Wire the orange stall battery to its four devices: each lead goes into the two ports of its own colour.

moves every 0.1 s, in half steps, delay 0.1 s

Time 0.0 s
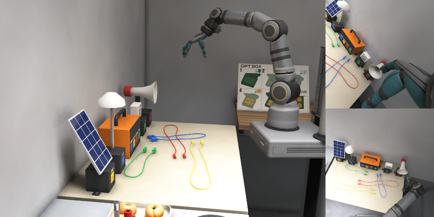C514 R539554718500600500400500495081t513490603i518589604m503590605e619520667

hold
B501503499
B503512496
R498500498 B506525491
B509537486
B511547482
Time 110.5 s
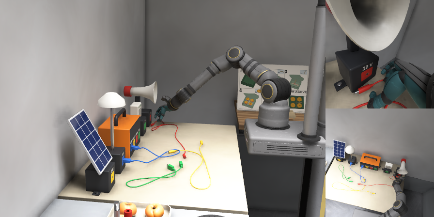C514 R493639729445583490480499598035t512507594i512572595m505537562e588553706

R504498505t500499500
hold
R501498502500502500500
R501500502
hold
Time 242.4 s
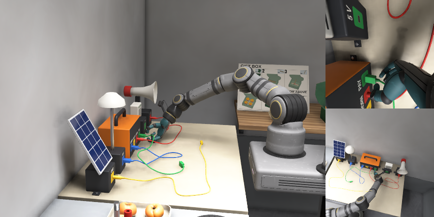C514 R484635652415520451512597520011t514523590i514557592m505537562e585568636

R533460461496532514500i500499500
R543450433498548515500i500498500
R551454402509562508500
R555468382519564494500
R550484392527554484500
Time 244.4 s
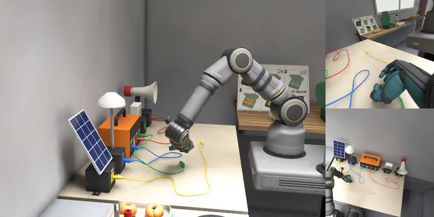C514 R517630592461562567591514540011t514523590i514556592m505537562e563541571

R548534449520518455500
R536528467512508469500
R522516483
hold
hold
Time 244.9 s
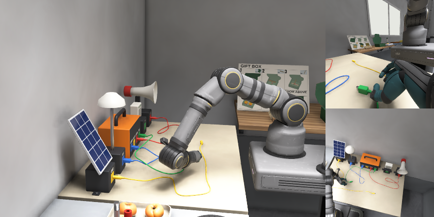C514 R526637583485561578594485530011t514523590i514556592m505537562e554557564

hold
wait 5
R495504510500496500500
R490508517500494500500
R486516529500492500500
R482522532500492500500
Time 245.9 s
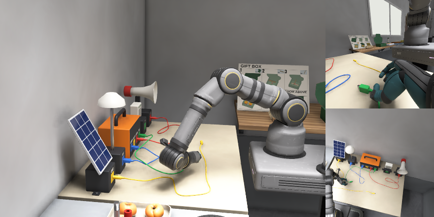C514 R525638584483561578593485532011t514523590i514556592m505537562e554557564

R485528527500492500500
R490528517
R496524509
R499518504
hold
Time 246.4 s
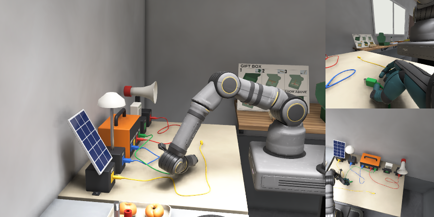C514 R522643588480561577592484536011t514523590i514556592m505537562e552560565

R501504502500500500500
hold
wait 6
R498502501t500504500i501494500
R498504501
R500504500i501494500
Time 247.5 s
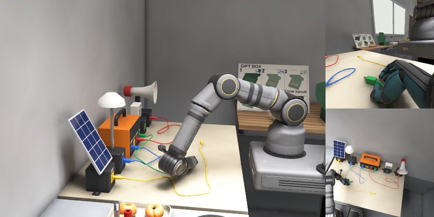C514 R522644588480561577592484536008t514525591i515553592m505537562e552562565

Rt500502500i500494500
Rt500502500i500494500
R501500502t500502500i501494499
Rt500503500i501495499
Rt500504500i500499500
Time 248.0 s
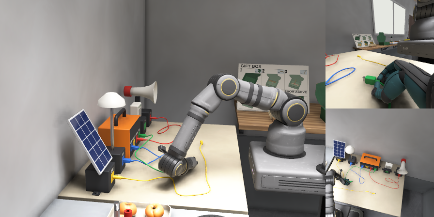C514 R522645588480561577592484536000t515528591i516545592m505537562e552562565

Rt500500499i500499499
Rt501509495i502490494m500500499
R501494502t503517489i504482487m500500497
R501486502t504523484i506479481
R501472502t503522486i505480483m500500497
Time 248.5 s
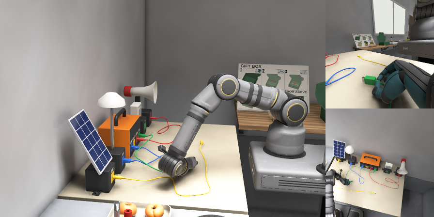C514 R522644588480561577592484536000t514529590i516544592m505537560e552562565

R500464500t503518489i504483486m500500497
R500458500t502514492i503486490
R501460502t502512494i503487492m500500497
R499466502
R499476502i503487491m500500498
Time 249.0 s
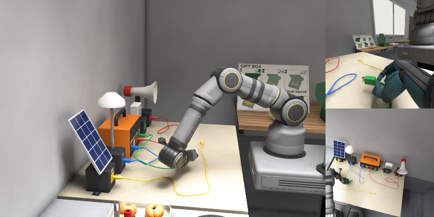C514 R522637588480561577592484536000t514530591i516544593m505537556e554557565

R498486501m500500498
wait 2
R501498502t502513493m500501498
hold
B500499500
B500492500
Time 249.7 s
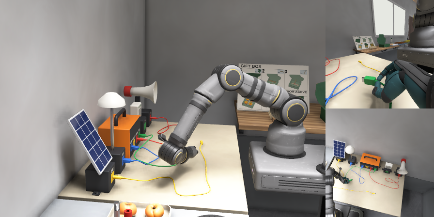C514 R522634588480561577592484536000t514530591i516544593m506538553e555554566

B499479500
B499464500
B499451500
B499442500
B498438501
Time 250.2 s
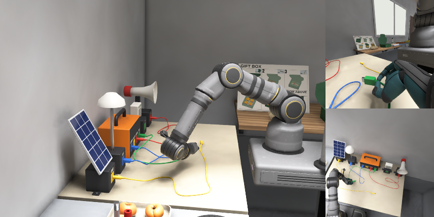C514 R524634601480561577592484536000t514530591i516544593m506538552e557554579

B498439501
B499444500
B499453500
B499466500
B500481500
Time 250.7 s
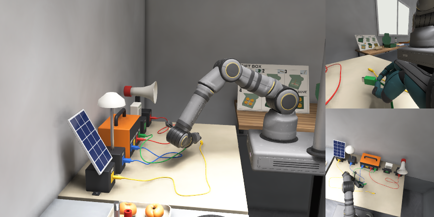C514 R529634631480561577592484536000t514530591i516544593m506538552e561554608

hold
hold
R499500498
hold
hold
